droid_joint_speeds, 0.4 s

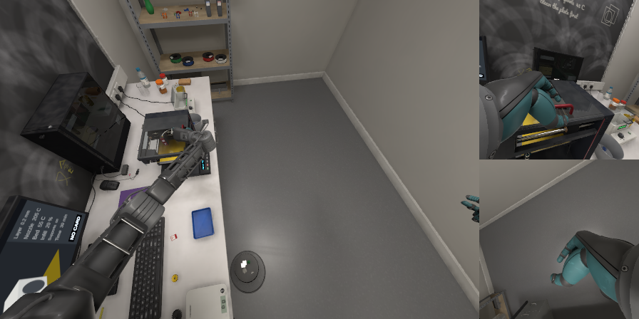R joints 122 104 -122 82 -80 61 -78, 467 -677 475, 70 55 -46, -8 -58 -81, 17, tips 15 24 124, 15 69 125, 6 43 75, -10 40 66. L joints 43 15 -41 51 -34 -84 148, 718 389 327, 68 39 -62, 29 -92 -26, 21, tips 15 -22 124, 15 -72 125, 6 -43 74, -10 -40 66. Torso joints 566. Base. Camera 225 10 973, 49 8 -87, 16 -99 0

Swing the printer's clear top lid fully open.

[0.00, 0.00, 0.00, 0.00, 0.00, 0.00, 0.00, 0.83, 0.000, 0.000, 0.000, 0.000, 0.000, 0.000, 0.000, 0.000, 0.000, 0.000, 0.000, 0.000, 0.00, 0.00, 0.00, 0.00, 0.00, 0.00, 0.00, 0.89, 0.000, -0.011, 0.000, 0.000, 0.016, 0.000, 0.000, 0.000, 0.000, 0.000, 0.000, 0.000, 0.000, 0.000, 0.000, 0.000]
